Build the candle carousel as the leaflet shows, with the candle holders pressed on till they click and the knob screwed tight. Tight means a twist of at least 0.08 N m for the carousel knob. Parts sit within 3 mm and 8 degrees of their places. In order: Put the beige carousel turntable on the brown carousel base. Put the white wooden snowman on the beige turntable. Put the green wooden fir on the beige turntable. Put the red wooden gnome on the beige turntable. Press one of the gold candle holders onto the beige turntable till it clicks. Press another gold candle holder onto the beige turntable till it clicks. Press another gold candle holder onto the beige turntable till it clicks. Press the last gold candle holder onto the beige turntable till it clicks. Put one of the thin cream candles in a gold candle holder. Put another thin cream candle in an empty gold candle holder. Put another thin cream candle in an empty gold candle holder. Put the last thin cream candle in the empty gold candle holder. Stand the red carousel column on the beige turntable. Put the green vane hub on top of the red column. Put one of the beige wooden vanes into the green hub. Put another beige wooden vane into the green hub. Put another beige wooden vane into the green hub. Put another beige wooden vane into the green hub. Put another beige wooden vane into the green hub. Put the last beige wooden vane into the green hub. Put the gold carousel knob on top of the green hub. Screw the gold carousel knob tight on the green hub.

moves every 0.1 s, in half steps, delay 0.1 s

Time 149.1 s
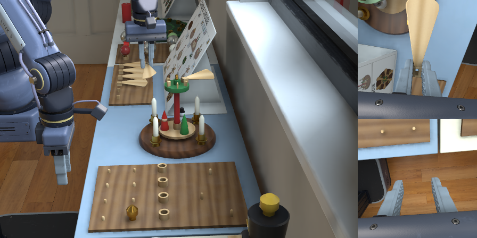C526 R441658492500600500505500400040e400543528 L482640609500600500400500503012e439551667

L541470419500590500500
L538478421499588498500
L535488428497582499500
L531502440497572499500
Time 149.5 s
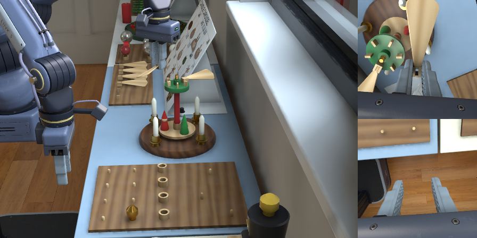C526 R441658492500600500505500400040e400543528 L490636592499600500421499561012e447561656

L524514452499558498500
L514520470499536498500
L506520487499518498500
L501512497
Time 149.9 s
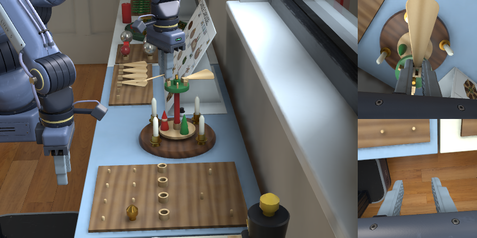C526 R441658492500600500505500400040e400543528 L494639585500600500442500582012e451568649

hold
hold
hold
L500498504496502505500
L500500504494502509500
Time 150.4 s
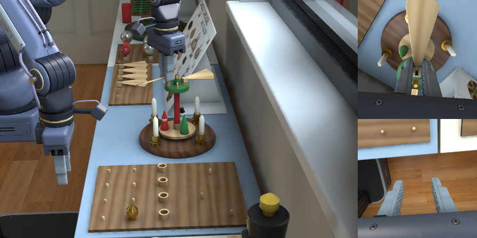C526 R441658492500600500505500400040e400543528 L494640584500600500443500582012e451568649

L500508504
L497516502
L497518502500502500500
L497516502
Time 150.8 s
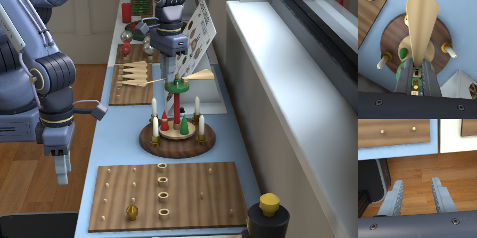C526 R441658492500600500505500400040e400543528 L494642585496600497443500582012e453570650

L498510501
hold
hold
hold
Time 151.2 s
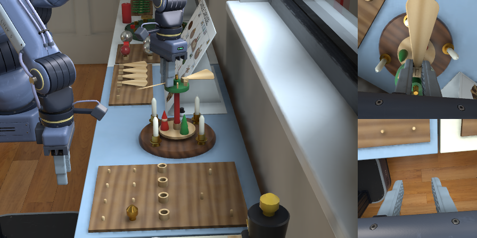C526 R441658492500600500505500400040e400543528 L494644585496600497444500583012e453571650

hold
L498498504500500500514
L498498504500500500505
hold
L498498501
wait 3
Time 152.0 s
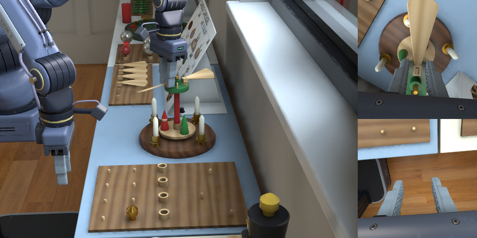C526 R441658492500600500505500400040e400543528 L494644585496600497444500583017e453571650

hold
L497496502
L496480505500498500500
L495462510500494500500
L488446529499482498500
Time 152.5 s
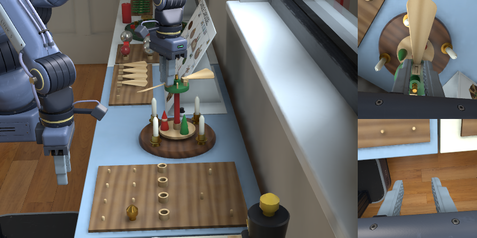C526 R441658492500600500505500400040e400543528 L494641586496600497442500582017e452569651

L477446553499470498513
R497498502 L463468583500452500500
L455498604500438500500e463442590
L451522614501432502500
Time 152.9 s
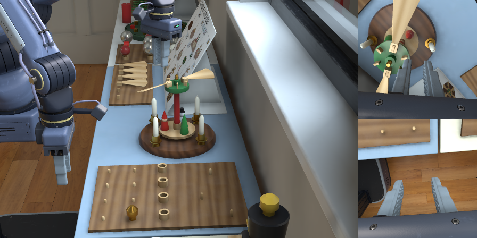C526 R441658492500600500505500400040e400543528 L488635601498600496420501559029e445557666

L451536614503432501500
L450546612503432501500
L452550607503432501500
L452550611501430502500
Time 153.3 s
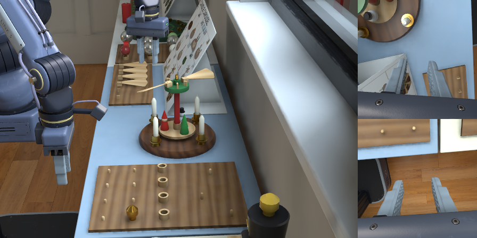C526 R441658492500600500505500400040e400543528 L478644624500600497401500514030e435548680

L452550611500428500500
L452550611503424501500
L453548608503420501500
L453548606501416502500
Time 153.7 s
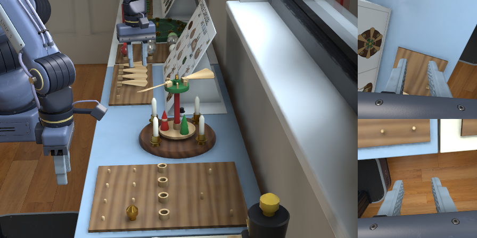C526 R441658492500600500505500400040e400543528 L468654646501600498408500460030e426543688

L453548608501412502500
L456544602501412502500
L457544601503410501500
L459548595501412502500
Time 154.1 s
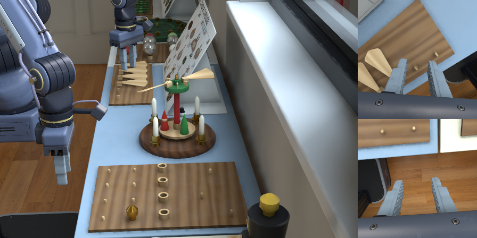C526 R441658492500600500505500400040e400543528 L459664668501600499451500413030e421541692

L460550587501418502500
L466552574501430502500
L474550557501448502500
L485540533501470502500
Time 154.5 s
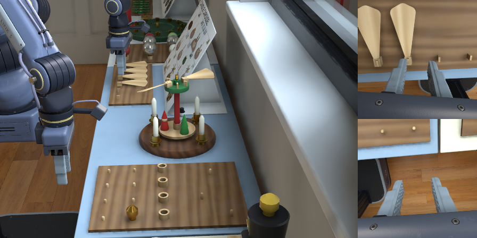C526 R441658492500600500505500400040e400543528 L453675683500600499499499400030e425544693

L492528514500486500500
L496512505
hold
L498500501
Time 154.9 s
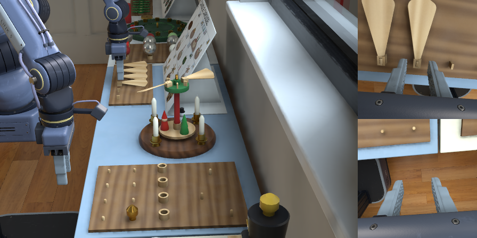C526 R441658492500600500505500400040e400543528 L452679685500600499506499400030e428546693

hold
L500502500
L500514500
L498528501
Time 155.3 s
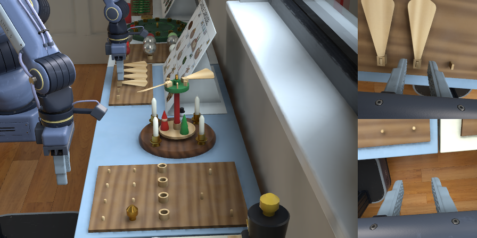C526 R441658492500600500505500400040e400543528 L452680685500600500505500400030e430547693

L498532501
L498524501
L498512501
L498504501
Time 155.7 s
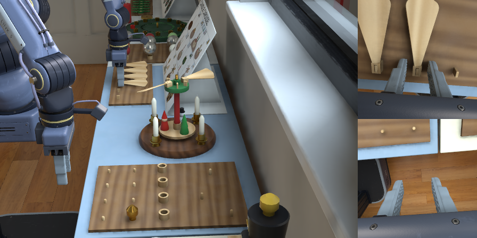C526 R441658492500600500505500400040e400543528 L452685685500600500505500400030e435550691

hold
L497500499500500500479
hold
hold
hold
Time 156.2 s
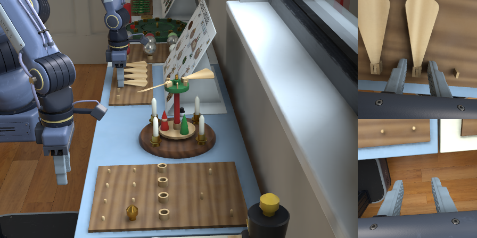C526 R441658492500600500505500400040e400543528 L452686685500600500505500400026e436551691

hold
hold
L498496501
L498482501500500500497
L498470501500500500497
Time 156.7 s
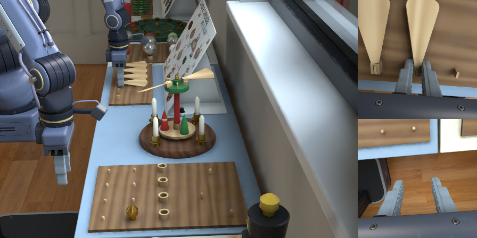C526 R441658492500600500505500400040e400543528 L452685685500600500505500400012e434550691

L500466500500500500497
L498474501500500500497
L498486501500500500505
L498496501
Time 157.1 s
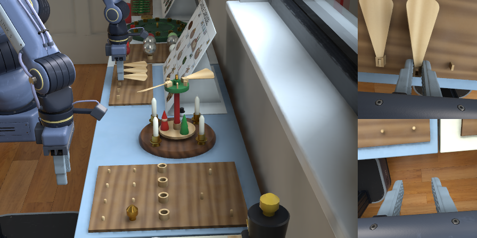C526 R441658492500600500505500400040e400543528 L452679685500600500505500400012e429546692

hold
hold
hold
hold
L504488488500506500500
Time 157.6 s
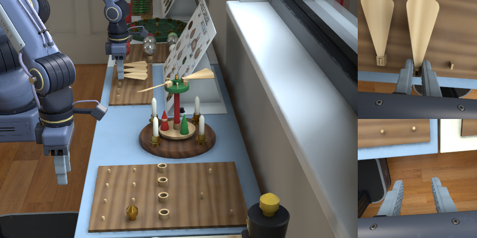C526 R441658492500600500505500400040e400543528 L452679685500600500505500400012e429546692

L513474473500516500500
L524456449500526500500
L534440431499536498500
L539430416499544498500
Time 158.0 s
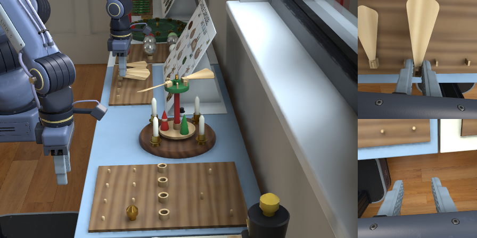C526 R441658492500600500505500400040e400543528 L457671675500600500488500401012e424543690

L541426412499546498500
L545426410497546499500
L547426406497548499500
L548432403497548499500
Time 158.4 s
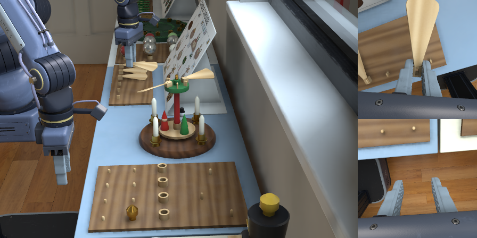C526 R441658492500600500505500400040e400543528 L466655656501600499456499410012e421540687

L547436402497546499500
L549440398497546499500
L550446400500544500500
L552450396499546498500
